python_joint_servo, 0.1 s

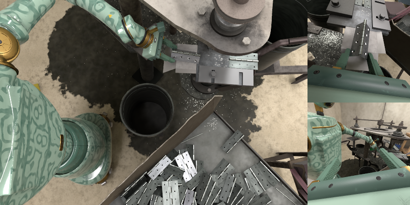R joints 30 43 22 113 -81 119 -94, 348 -274 1186, -10 99 -7, 95 12 29, 110. L joints 52 67 -56 112 53 -52 -124, 579 324 928, 76 -15 -64, -20 -98 -1, 46. Torso joints 302. Camera 505 -49 1743, -1 22 -98, 100 -3 -1
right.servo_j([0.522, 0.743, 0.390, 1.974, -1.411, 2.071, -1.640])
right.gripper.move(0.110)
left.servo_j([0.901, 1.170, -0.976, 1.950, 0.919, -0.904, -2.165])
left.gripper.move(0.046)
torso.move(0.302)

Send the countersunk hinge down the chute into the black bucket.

left.servo_j([0.901, 1.167, -0.976, 1.950, 0.916, -0.909, -2.160])
left.gripper.move(0.041)
